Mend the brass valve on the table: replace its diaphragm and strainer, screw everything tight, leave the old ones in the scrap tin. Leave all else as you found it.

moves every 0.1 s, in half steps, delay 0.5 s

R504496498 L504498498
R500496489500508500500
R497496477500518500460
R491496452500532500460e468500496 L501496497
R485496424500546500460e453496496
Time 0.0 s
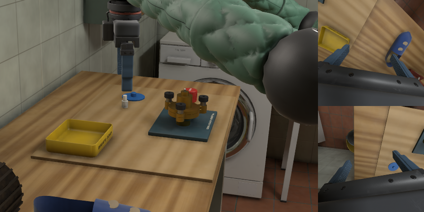C520 R532588691500600500513500401110e643587716 L484582511500600500513500401110e548545403

R478494396500554500460e443486493
R476496384500558500462
R475496378501558502500
R474496376500558500500
R474496376498556501500
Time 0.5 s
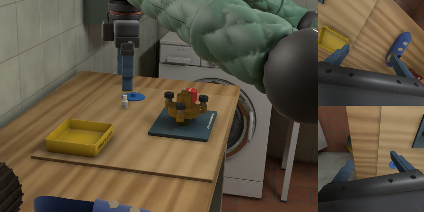C520 R530588684500600500497500400089e641587715 L484582511500600500513500401110e548545403

R474496381498556501500
R476498380498556501500
R474500381498556501500e421434472
R474512381498556501500e425414466
R476530380500556500500e426416464
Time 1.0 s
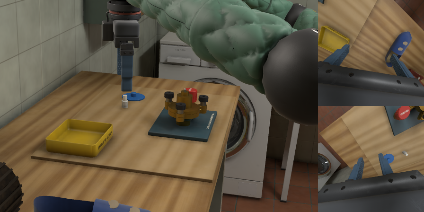C520 R523588655500600501448501414040e626580714 L484582511500600500513500401110e548545403

R477552384500556500500e423434461
R478570394498558501500e425438455
R482574414499560503500e437444459
R489564444499558503500
R495550467498552501500
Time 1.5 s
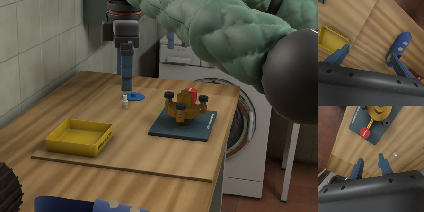C520 R516590624500600500414500450040e608565708 L484582511500600500513500401110e548545403

R499530487498540501500
R503516497498526501500
R504504498500512500500
hold
R501496497501500502500
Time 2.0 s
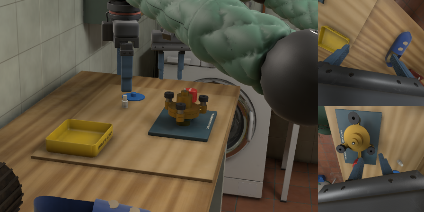C520 R511607603500600501400500499040e593550699 L484582511500600500513500401110e548545404

hold
hold
R503520501500510500500
R503542503500516500500
R503544503500514500500e489498494
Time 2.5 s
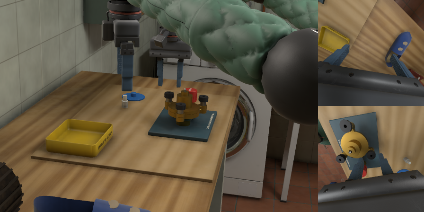C520 R510611602500600500401500515040e592549698 L484582511500600500513500401110e548545403

R503528501e490488491
R503510497
hold
hold
R502496499500500500460
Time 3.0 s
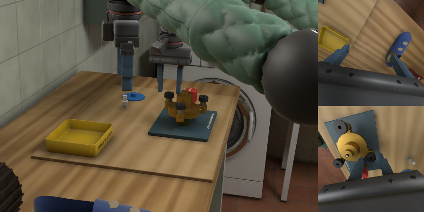C520 R511617602500600500402500522040e592551699 L484582511500600500513500401110e548545404

hold
hold
hold
hold
hold
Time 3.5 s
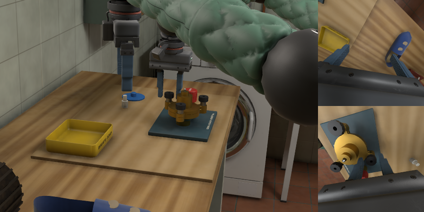C520 R511619602500600500403500523040e592549698 L484582511500600500513500401110e548545403

hold
R504496498
R506494498
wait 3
R504496498
hold
hold
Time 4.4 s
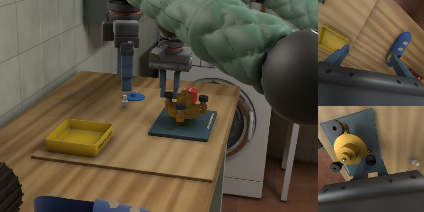C520 R511620602500600500403500523025e592549698 L484582511500600500513500401110e548545403

hold
R502496499
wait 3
R504496498500456500500
R505494496500412500500
R505492496500390500500e488508496
R505492496500388500500e488510496
R506492498500384500500e487508495
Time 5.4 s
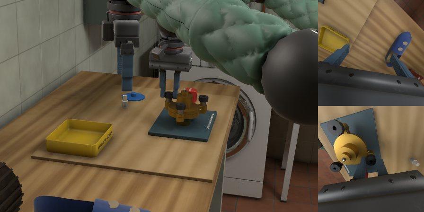C520 R511620602500600500403500523025e592549698 L484582511500600500513500401110e548545404

R506492498500386500500e490504496
R506492498500382500500e490504496
R506492498500384500500e490504496
R506492498500386500500e490504496
R506492498500386500500e490502496
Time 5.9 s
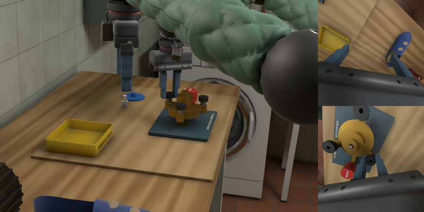C520 R511619602500600500410500456025e592551699 L484582511500600500513500401110e548545403

R506492498500386500500e487506495
R506492498500384500500e487506495
R506492498500386500500e490504496
R506492498500384500500e490502496
R506492498500382500500e490502496
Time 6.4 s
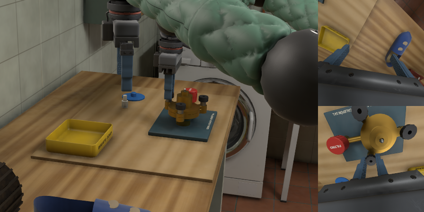C520 R510619602500600500491500400025e592553699 L484582511500600500513500401110e549545403

R506492498500386500500e490502496
R506492498500386500500e490504496
R506492498500384500500e490504496
R506492498500384500500e490504496
R506492498500384500500e490504496
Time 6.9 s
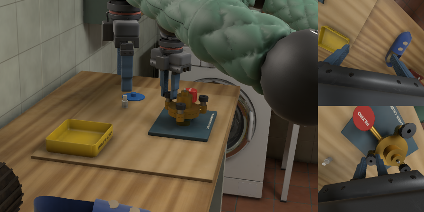C520 R511619602500600500580500440025e591554699 L484582511500600500513500401110e548545403

R506492498500384500500e489502494
R506492498500384500500e490504496
R506492498500384500500e490504496
R506492498500384500500e490502496
R506492498500384500500e489502494
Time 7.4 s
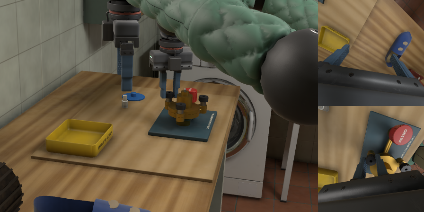C520 R511619602500600500593500536025e591556700 L484582511500600500513500401110e548545403

R506492498500384500500e489502494
R506492498500432500510
R505492496500518500509
R505492496500586500500
R502494499500612500500e488496492
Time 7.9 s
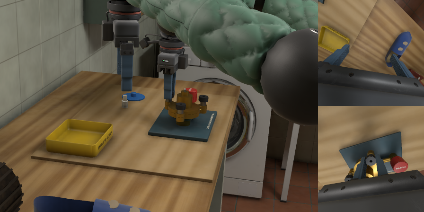C520 R511619602500600500518500598025e591557700 L484582511500600500513500401110e548545403

R500498500500616500500
R502500499500614500500
R501496497500616500500e488494492
R504496498500614500500
R504496498500614500500
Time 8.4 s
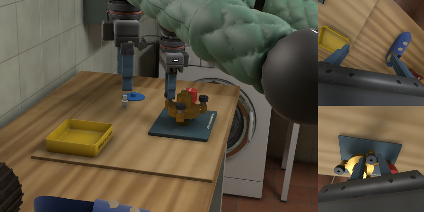C520 R511619602500600500496500600034e591556700 L484582511500600500513500401110e548545403

R504496498500614500500e491492493
R504496498500614500500
R502496499500614500500e488496492
R501496497500614500500
R501498497500614500500e489494494
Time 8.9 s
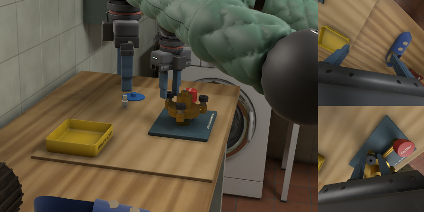C520 R511619602500600500583500555034e591556700 L484582511500600500513500401110e548545404

R504496498500616500500
R504496498500616500500
R504496498500612500500e491492493
R501496497500612500500
R502496499500614500500e489498494
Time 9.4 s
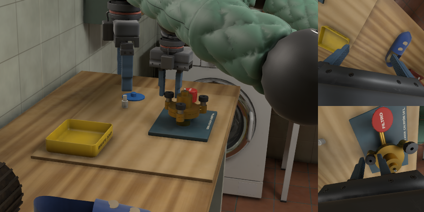C520 R511619602500600500591500458034e591554699 L484582511500600500513500401110e548545404

R502496499500614500500
R504496498500616500500
R503496497500614500500e491490493
R503496497500614500500
R502498499500616500500
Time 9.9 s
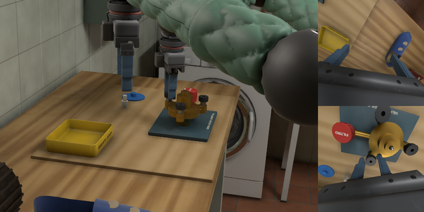C520 R511619602500600500511500401034e592552699 L484582511500600500513500401110e548545403

R502496499500616500500e491492493
R502496499500614500500
R504498498500592500484
R502496499501516502500e492498497
R504496498501436502500
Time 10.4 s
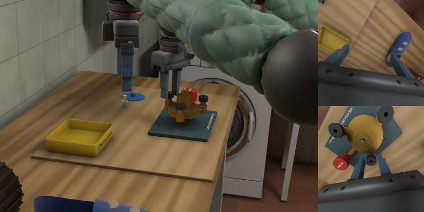C520 R511619602500600500422500437034e592551699 L484582511500600500513500401110e548545403

R506496498500392500500e488508496
R506496498500382500500
R506494498500380500500e487508495
R506494498500384500490
R506494498500384500500
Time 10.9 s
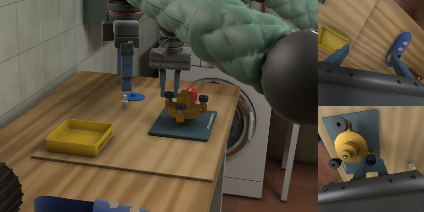C520 R511619602500600500400500508025e592549698 L484582511500600500513500401110e548545404

R506496498500382500500e487506495
R506496498500380500500
R506496498500384500500e487508495
R506496498500382500500
R506494498500384500500e490508498
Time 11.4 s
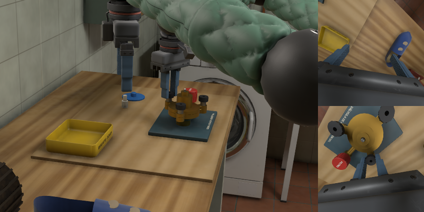C520 R511619602500600500438500422025e592551699 L484582511500600500513500401110e548545403

R506494498500380500500
R506496498500380500500
R506496498500380500500e487506495
R506496498500384500500
R506496498500382500500
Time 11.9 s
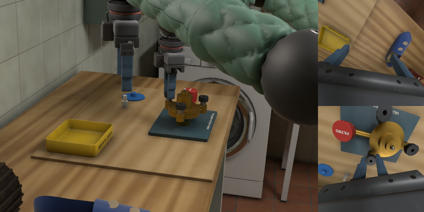C520 R511619602500600500533500406025e592553699 L484582511500600500513500401110e548545403

R506496498500380500500e490506496
R506494498500382500500
R506494498500384500500e487510495
R506494498500382500500
R506494498500382500500
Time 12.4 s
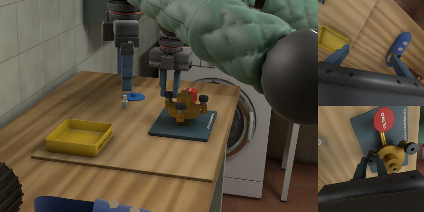C520 R511619602500600500598500479025e591555700 L484582511500600500513500401110e548545403

R506494498500380500500e490504496
R506496498500382500500
R506496498500384500500
R506494498500384500500e490504496
R506496498500412500500
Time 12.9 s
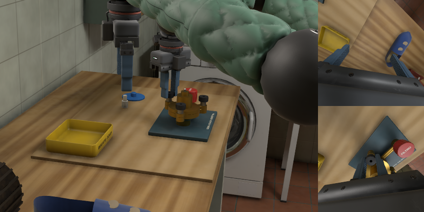C520 R511619602500600500569500572025e591556700 L484582511500600500513500401110e548545403

R506496498500460500500
hold
hold
R504496498500500500500
hold
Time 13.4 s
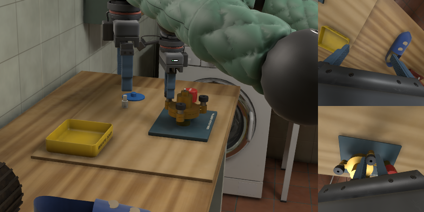C520 R511619602500600500474500597025e591557700 L484582511500600500513500401110e548545403

hold
hold
R502496499500500500500
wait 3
R504496498500540500510
R505496496500586500500
R505496496500612500500e491492495
R506494498500614500500
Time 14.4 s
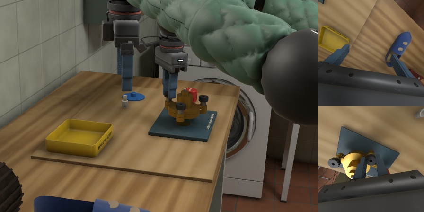C520 R511619602500600500459500591025e591557700 L484582511500600500513500401110e548545403

R504496498500614500500e492498497
R504496498500614500500
R504498498500616500500
R501496497500614500500e488494492
R501496497500616500500
